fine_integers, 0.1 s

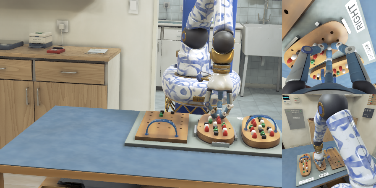R 465 100 851, 1 0 -100, -38 93 0, 11, tips 0 -13 146, 12 7 146, -11 7 146. Base. Camera 1938 19 1269, -96 -13 -24, -14 99 3
46507,10025,85053,-6059,30737,30,1116,0,-1323,14641,1205,722,14642,-1144,711,14632,0,0,0

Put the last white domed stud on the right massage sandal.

46519,10005,85032,-6060,30737,30,1389,0,-1446,14648,1274,752,14630,-1214,689,14634,-4,-2,1
